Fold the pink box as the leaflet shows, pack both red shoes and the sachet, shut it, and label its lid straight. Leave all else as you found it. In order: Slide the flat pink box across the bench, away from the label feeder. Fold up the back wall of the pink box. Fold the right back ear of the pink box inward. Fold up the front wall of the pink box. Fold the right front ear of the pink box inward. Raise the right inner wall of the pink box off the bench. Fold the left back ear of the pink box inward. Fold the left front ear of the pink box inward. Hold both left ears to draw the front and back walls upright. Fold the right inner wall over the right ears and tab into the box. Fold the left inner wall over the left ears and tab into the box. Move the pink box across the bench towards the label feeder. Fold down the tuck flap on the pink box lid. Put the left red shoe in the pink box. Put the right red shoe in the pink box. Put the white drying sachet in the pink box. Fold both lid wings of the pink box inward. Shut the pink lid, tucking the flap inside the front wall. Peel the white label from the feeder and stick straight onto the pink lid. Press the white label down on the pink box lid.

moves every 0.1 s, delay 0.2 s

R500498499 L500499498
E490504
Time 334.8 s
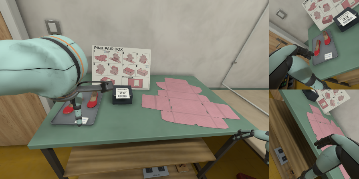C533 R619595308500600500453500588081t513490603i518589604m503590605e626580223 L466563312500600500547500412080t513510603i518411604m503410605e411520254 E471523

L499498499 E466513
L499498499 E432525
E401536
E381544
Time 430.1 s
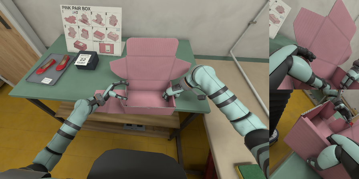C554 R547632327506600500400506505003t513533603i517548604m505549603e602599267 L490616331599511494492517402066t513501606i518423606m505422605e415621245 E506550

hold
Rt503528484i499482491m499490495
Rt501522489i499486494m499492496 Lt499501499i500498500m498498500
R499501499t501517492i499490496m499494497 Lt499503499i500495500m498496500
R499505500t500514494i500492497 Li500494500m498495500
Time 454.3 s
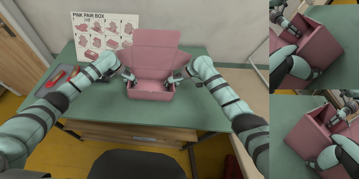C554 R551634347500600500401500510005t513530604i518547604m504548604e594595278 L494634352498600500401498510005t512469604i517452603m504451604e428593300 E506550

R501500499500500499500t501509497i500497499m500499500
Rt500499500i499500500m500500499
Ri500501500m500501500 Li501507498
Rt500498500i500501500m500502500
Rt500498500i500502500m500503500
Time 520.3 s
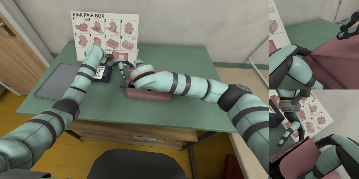C555 R506603348504594534493467594081t513493603i518589604m504590605e579578295 L494619363556567452448483416080t513511603i518408603m503410605e437599296 E506550

Lm500502499
Li501504501
Li500504502
Rt501502501 Lm501501500
Li501505502m501501501
hold
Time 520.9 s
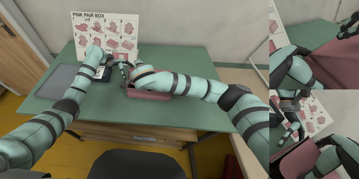C555 R506603348504594534493467594081t513492603i518589604m504590605e579578295 L494619363556567451448483416080t513511603i518409603m503410604e437599296 E506550

hold
Li501505501m500499500
hold
Rt500503500
hold
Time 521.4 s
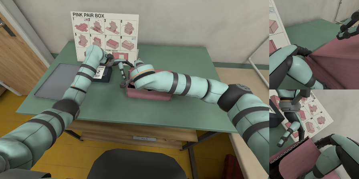C555 R506603348504594534493467594081t513491603i518589604m504590605e579578295 L494619363556567452448483416080t513511603i518411604m504411605e437599296 E506550

hold
Li500506501
Li500507502
Li500508502
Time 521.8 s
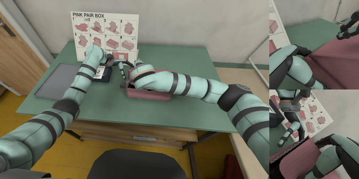C555 R506603348504594534493467594081t513492603i518589604m504590605e579578295 L494619363556567452448483416080t513511603i518411604m504410605e437599296 E506550

Li501509503
Li501510503
Li501511502
Li501510502
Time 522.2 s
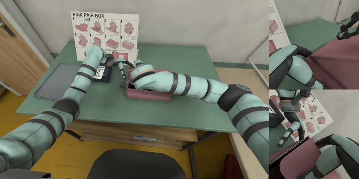C555 R506603348504594534493467594081t513493603i518589604m504590605e579578295 L494619363556567452448483416080t513511603i517414605m504410605e437599296 E506550

Li501509502
Rt501501500
Li501507501
hold
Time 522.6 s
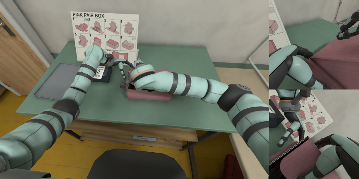C555 R506603348504594534493467594081t513493603i518589604m504590605e579578295 L494619363556567452448483416080t513511603i518419606m504410605e437599296 E506550

hold
Rt502502501 Li500504501
hold
hold
Li501503500
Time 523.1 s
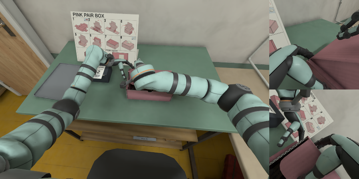C555 R506603348504594534493467594081t513491602i518589604m504590605e579578295 L494619363556567452448483416080t513511603i517421607m504410605e437599296 E506550

hold
Li501502500
R500503501500501501500
R500509503 Li501502500
R500512502499501500500
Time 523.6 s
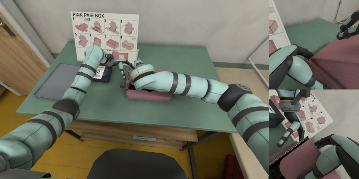C555 R506603348504594534493467594081t513491603i518589604m504590605e579578295 L494619363556567452448483416080t513511603i517420606m504410605e437599296 E506550

R500512500497501500500
R500509498494500501500t500502500 Li501503501
R500505497491500501500t499502500
R500502497490500501500t499502500e499494503
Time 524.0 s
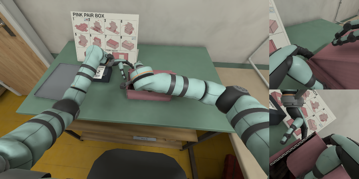C555 R506608349504595531495469595081t514492603i518589604m504590605e578580295 L494619363556567451448483416080t513511603i518420606m504410605e437599296 E506550

R500501497490500502500
R500503497489500502500
R500506497488500501500t499501500i501496501 Li500503500
R500509497487500501500i501494503m500494502
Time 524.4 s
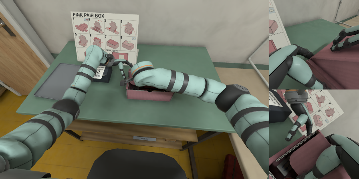C554 R505610348501599516495484599081t514493603i517593603m503593604e577578296 L494619363556567452448483416080t513511603i518420606m504410605e437599296 E506550

R500511497486500501500i501490504m500491503
R501513498485499501500i501487506m501488504 Li501504501
R501515500483499502500i502483507m501484505
R501516500484500501500i502480508m502481506 Li501506501
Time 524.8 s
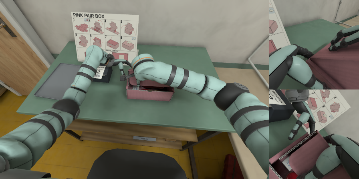C554 R505610347500600505496495600081t514493603i517599599m503600602e576577297 L494619364556567452448483416080t513511603i517418606m504410605e437599297 E506550

Rt499503501i503477509m502478507
Rt499504501i503475509m502475506
Ri503472510m502473507 Li502507501
Rt499506502i503471509m502471506 Li502507502
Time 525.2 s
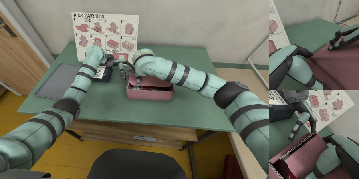C554 R505609348498600500496500600081t513489602i516600599m502601601e576577299 L494619365556567452448484416080t513511603i517418606m504410605e437599298 E506550

Rt500506502i503469509m502470506 Li502507502
Rt501507503i503467509m502468506
Rt500508502i502466508m502467505
R501512498t499508502i502464508m502465504 L495488503
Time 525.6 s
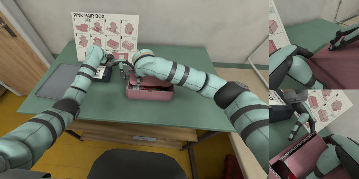C554 R505609348498600502496498600081t513490602i517598600m502599602e576577298 L494619365556567452448484416080t513511603i517419606m504410605e437599298 E506550

R501499498t499508502i502463508m502464504 L483467508i502505500
R500494497t499507502m501464503 L481464509i501503500
R500498495m501466501 L490480503i500492498
Li499487498
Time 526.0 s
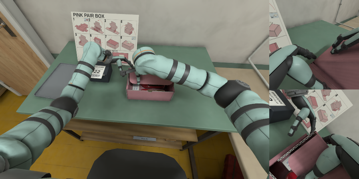C554 R505606348498600499496501600081t513493603i519593603m504593605e576575298 L491612365556567452448483416080t513511603i519424607m504410605e434596299 E506550

Rt500505501m500473498 Li499489498
Ri499476503m499474498
Rt500503501m499476498 Li500498499
Rt500502500i498478503m499477498 Li500499500
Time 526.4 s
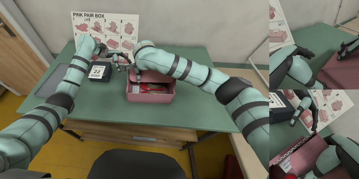C554 R505604347498600495495505600078t513495604i520585606m505586607e576573299 L488608366556567452447484417080t513511603i518413605m504410605e432594300 E506550

Rt501501500i499479503m499479498 L501500501
Rt501500499i499480503m499480498
Ri499480503
Ri499481503m499481498
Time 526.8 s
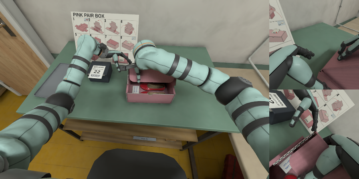C554 R505604347498600495495505600078t513495604i519585606m504585607e576573298 L488608366556567451447483417080t513511603i518412604m504410605e433594300 E506550

Ri499482503m499482499
Rm499483499
R503508497494499499500t499515504i499486503m500488500 L501496500501499501500t500498501i500502501m500503500
R512506498496496500500t499514503i499493502m500495500 L505483501507492507500t500493501i500507501m500508500e501503497
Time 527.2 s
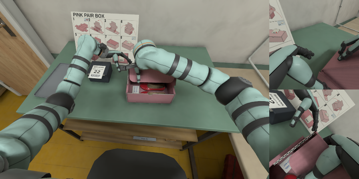C554 R505604347498600494495506600079t514493602i519586605m504585606e576573299 L489608366556567451447484417080t513511603i518411604m504410605e433594300 E506550

R522504500498492501500i499495501m500497500 L510469503513485513500t500489501i500511501m500512500e500503497
R528501501499490501500t499507500 L514463503515481516500t500488501i500511500m500512500e499498501
R530499502500490501500 L515462503516480516500i500507499m500512500e502493506
R528497503501489501500 L514462503516481516500t500493500i500508499m500512500e508489509
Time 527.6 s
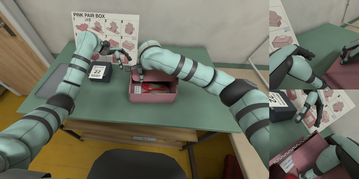C554 R510604347498600495488505599072t513502605i518587605m503586605e582574297 L491602368554577466459488409075t513506604i518418606m504418605e434595299 E506550

R526495502502489501500t501506500i500495501m500496500 L512463503516481516500i500511500m500512500
R525495501503489501500t501509500i500494501 L509466501516481516500t500498498i500512500m500512500
R525494501503489502500t501510500m500497500 L505469499516481516500t500493499i500512500m499512500
R526493502503490502500t500511500i500496500m500497500 L495478495517481515500t500489500m499505500
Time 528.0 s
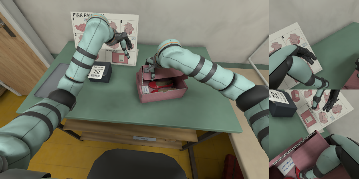C554 R521603348497600498472501596067t513503605i517582606m503583605e593575291 L495586370537593501490505401050t513495605i518430605m504433605e435590303 E506550

R526494502503490501500t499511500i500496500m500496500 L483490491517482515500t500488500i500506500m500504500
R525494502504489501500t499510499i500495499m500496500 L467507485516484514500t500489500i500504500
R524494502504489502500t499510499i500495499m500496500 L452521480516486513500t500497499i500504499m500503499
R523494502504490501500t498510498i500493498m500495499 L445527477515488512500t501484496i499513496m500507498e451524472
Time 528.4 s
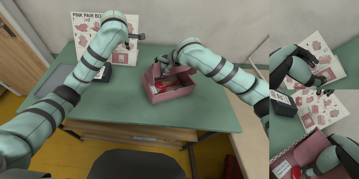C554 R532601349495600502457495590054t514510605i517576608m503579605e603575285 L492577370510594533514531406030t513485605i518442605m503442605e439589304 E506550

R523493502504490501500t498512498i500490499m500494500 L444529476515488512500t500497500i499500500m500501500e447517469
R524494502504489501500t499513497i500489498m500493499 L444530477514488512500t500491498i500504499m500502499e448512466
R525494503504489501500t499513497i500488498m500493499 L445531477514489512500t502482493i500510496m500505498e451507463
R526494503504489501500t500514497i500486498m500492499 L447534477515490513500t499503501i501496501m500497501e452501462
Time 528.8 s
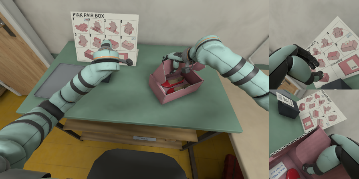C554 R543599351491599507443489581042t514518604i517571606m503573605e611574278 L469586362485582555523557421012t513473603i517451603m503448604e420598293 E506550

R523494502504490502500t500514497i500487498m500492500 L453536477515494514500t499509503m500496502e455494464
R514496501503494501500t500514496i500487497m500492499 L471538480513505516500
Rt500514496i500487497m500493499 L490539485511516517500
R500498499t501512496i500488497m500494499 L502541492508520516500
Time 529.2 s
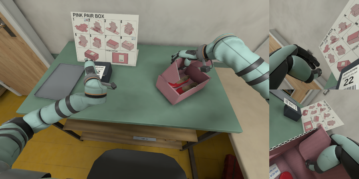C554 R554597352487598512431482570021t513528603i518561605m503564604e616574273 L446600353464562569520578441012t513472603i518448604m503446605e399599277 E506550

Rt501512495i499488497m500495499 L507539497504519513500e492487504
Rt502514494i499487496m500495499 L506524499502512508500e497492506
Rt502516493i499486495m500495499
Rt502517493i500485495
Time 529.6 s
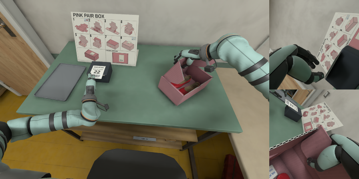C554 R555596353487598513430482569010t513533602i518556604m504556603e617574273 L446617349472544585486586451020t513477604i518445605m503445605e390592273 E506550

Rt502519492i500484494m500496499 L500498499
Rt502520491i499483494m500495499
Rt503521490i499482494m500494499
R499499499t503522489i499481493m500493498 L499498499
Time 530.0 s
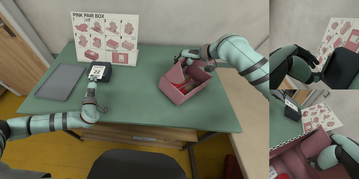C554 R555596353487598513430482569008t513534602i518555604m503553603e616574272 L446619349474543587482586452020t513477604i518445605m503445605e389591274 E506550

R499499498t503524488i499480492
Rt502520491i499485495m501495498
Rt502515494i500488496m501496499 L500498499
Rt502512496i500490497m500497499
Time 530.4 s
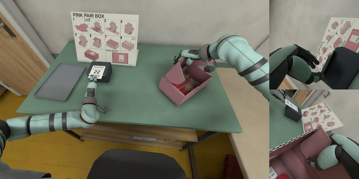C554 R555597352487598513430482569007t513534603i518555604m503553604e616574272 L446619349474543586482586452020t513477604i518445605m503445605e389591273 E506550

Rt501509497i500492498m500498499
R497499500500501500500t501505498i499494498m500499499
R491500500501504500500t501503499i500496499
R485500499502506500500m500499500
R481502498504508501500t501505499i500495499
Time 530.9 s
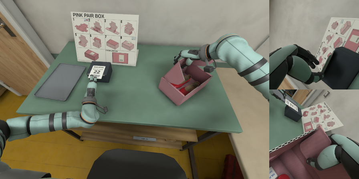C554 R554597353487598513430482569009t513533603i518555605m503553604e616574273 L446619349474543587482586452020t513477604i518445605m503445605e389591274 E506550

R478503498506510501500t501507498i500494499
R475503498507511501500m500498499
R473503498507512501500t501506498i499496499
R472503498507512502500t502504499i499498499m500499499
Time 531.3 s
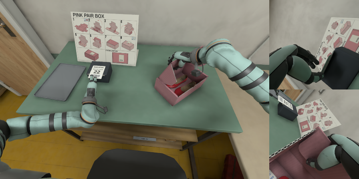C554 R546598353488597520439477576009t513532604i518554605m503553604e614578274 L446619349474543586482586452020t513477604i518445605m503445605e389591273 E506550

R472503500506513502500t502503500i499500500m500499500
R471503501505514502500t503502500i500501500m500499500
R470502502504514501500m500499500
R470502504502514500500i500502500
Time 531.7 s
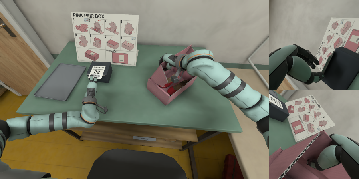C554 R535599354491595531455468583010t511531604i517553604m503555604e605586277 L446619349474543587482586452020t513477604i518445605m503445605e389591274 E506550

R471501504501513499500t503502499m500499500
R473501504500512499500m500500501
R475501503500511499500
R478502502501510499500t503506498i500499500m500498499
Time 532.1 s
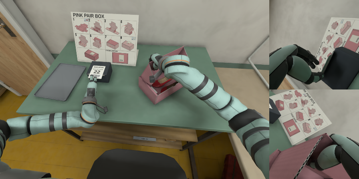C554 R522600355497593535473465590013t511530605i517555604m503555605e589593282 L446619349474543586482586452020t513477604i518445605m503445605e389591274 E506550

R482502502500509499500t503510497i500496499m500496498
R485502502500508499500t503511497i500495499
R490502501500505499500t503513496i500495499m500495498
Rt504512496m500494498
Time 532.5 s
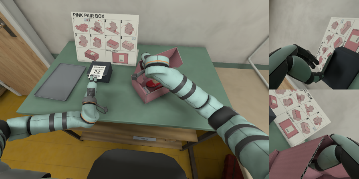C554 R513600357502594535488465593012t512530604i517554604m504556605e575595286 L446619349474543586482586452020t513477604i518445605m503445605e389591274 E506550

Rt504510497i500498500m500495498
Rt504507498i500499500m500496498 L501498499
Rt503505499i500501500m500496499
R501501498t501503499m500498499
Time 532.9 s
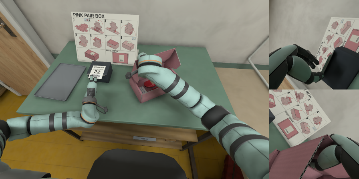C554 R511600358504594535492465593010t512531604i517552604m504556605e571596287 L446619349474543587482586452020t513477604i518445605m503445605e390591274 E506550

R502500495500498500500t500501500i500499500m500500501
R503501493501496501500t500499500i500501500m500501500
R505502492501494502500t500499500m500502500
R507503491501492503500t500498500i500503500m500502500
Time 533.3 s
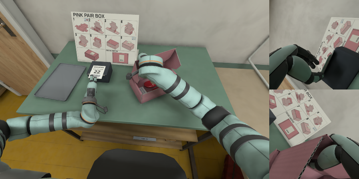C554 R511600356503593535490465593012t512530604i517553604m504557606e572596286 L446619349474543586482586452020t513477604i518445605m503445605e390591274 E506550

R508505491502490505500t501498500i500503500m500503500e527500492
R508507491503490505500t501488500i500509501m500508500e530500490
R509508491503490505500t502481499i500515501m500513500
R509511491503490505500t503475498i500519501m500517500
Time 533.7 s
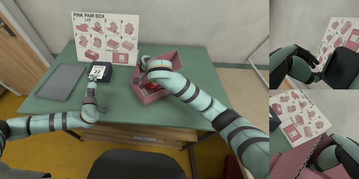C554 R512600353493592538481462590020t511525605i518556604m504559605e580597284 L447619349474543587482586452020t513477604i518445605m503445605e390591274 E506550

R509511493504492505500t503474497i500517500m500515500
R507508492504494504500t503480497i500509500m500508500
R505507491503497502500t503488497m500502499
R504506490502499502500t502496499m500499500
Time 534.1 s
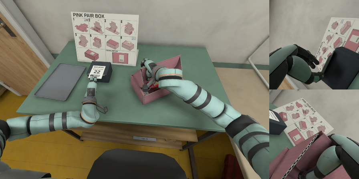C554 R514603350483590541472456585069t513496603i518577606m503578606e590597278 L446619349474543586482586452020t513477604i518445605m503445605e389591274 E506550

R505506491t502501501m500499500
R504506492t500505501
R504506493t499508501
R504505493499500499500t498509501
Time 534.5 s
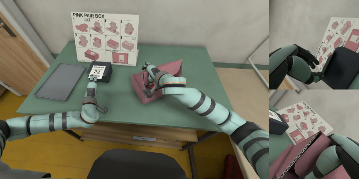C554 R516607346480588543472453584075t516490602i518578606m503578605e594600272 L446619349474543587482586452020t513477604i518445605m503445605e389591274 E506550

R503504493t498509501
R503503493498500499500t498507502m500499500
R503503494t499511502i500495500m500494500
R502503495499500500500t500515502i500489501m500490500
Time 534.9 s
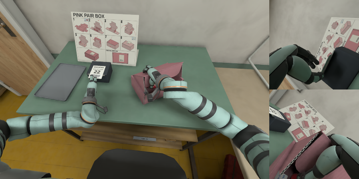C554 R517609343481589542471454584069t514498603i518579606m503580605e595601271 L446619349474543586482586452020t513477604i518445605m503445605e389591274 E506550

R502501497499500500500t501518501i500486501m500488500
Rt501510501i500492501m500494500
Rt501505500i500495500m500496500
Rt500499500i499498500m500498500
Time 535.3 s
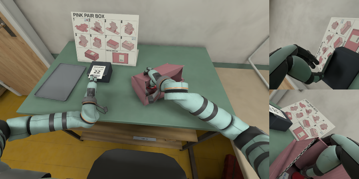C554 R518609342481590540471456585051t514510605i518573606m504574605e596601270 L446619349474543587482586452020t513477604i518445605m503445605e389591274 E506550

Rt500498499i500500499m500499500
R501499498497500499500t500499500i500499500
R501498497494500499500t500502500i500500501m500499500
R502498495494500499500t500501501i500500501m500500501
